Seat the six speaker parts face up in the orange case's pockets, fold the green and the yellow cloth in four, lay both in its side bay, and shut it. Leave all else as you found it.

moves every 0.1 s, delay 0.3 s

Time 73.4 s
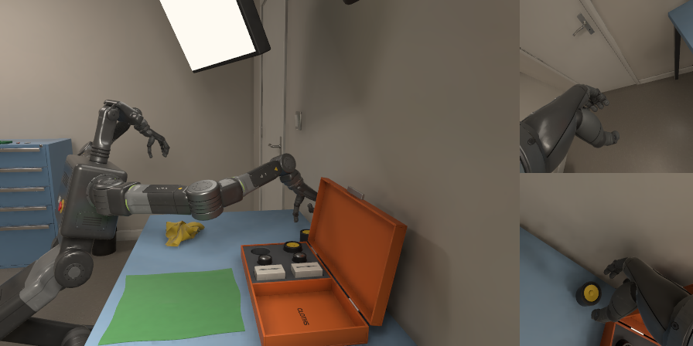C511 R544600546499600500599501514076t515501624i524592626m506592625r490540566l478539559e460568494 L372564691500600500416500445057t515489624i521417626m504417625r488416622l473415609e289562687

hold
R500499498
hold
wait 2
R499509502
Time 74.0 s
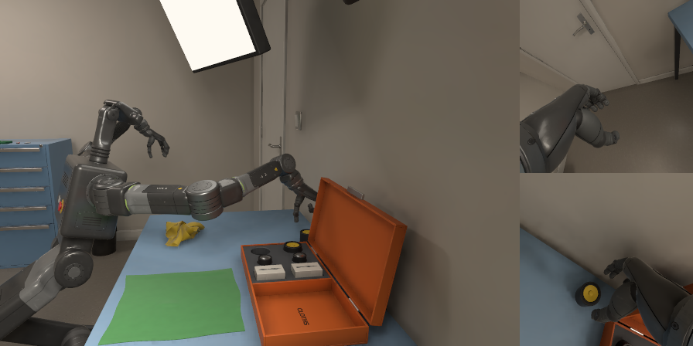C511 R544600546500600500599500514076t515501624i524592626m506592625r490540566l478539559e460568494 L372564691500600500416500445057t515489624i521417626m504417625r488416622l473415609e289562687

R499519505
R499524504
R499522503
R499519500
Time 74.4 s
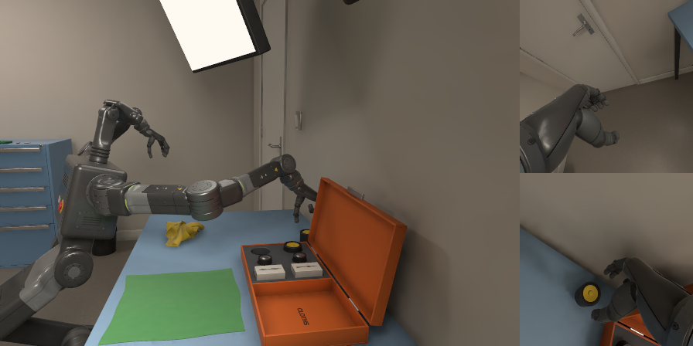C511 R544601546500600500599500513076t515501624i524592626m506592625r490540566l478539559e460569493 L372564691500600500416500445057t515489624i521417626m504417625r488416622l473415609e289562687

R499513499
R499506499
hold
hold
